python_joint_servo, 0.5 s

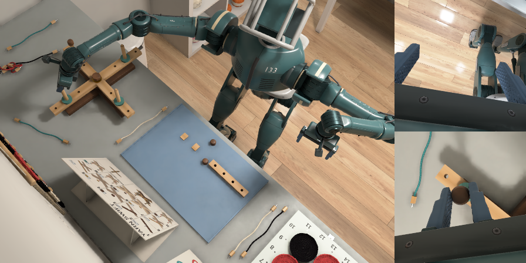R joints 104 57 -103 46 -102 74 -137, 581 -632 984, 29 -37 -88, -79 -62 -1, 25. L joints 126 91 -91 135 -63 114 -130, 248 343 1030, -1 0 -100, 0 -100 0, 110. Torso joints 323. Base. Camera 1019 303 2370, -38 -23 -89, -57 82 3
right.servo_j([1.819, 0.994, -1.791, 0.809, -1.788, 1.283, -2.396])
right.gripper.move(0.025)
left.servo_j([2.201, 1.584, -1.592, 2.359, -1.105, 1.995, -2.262])
left.gripper.move(0.110)
torso.move(0.323)
base.move(0.000, 0.000, 0.000)

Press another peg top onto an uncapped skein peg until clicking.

right.servo_j([1.842, 1.013, -1.793, 0.859, -1.801, 1.307, -2.371])
right.gripper.move(0.042)
left.servo_j([2.202, 1.586, -1.592, 2.360, -1.105, 1.996, -2.263])
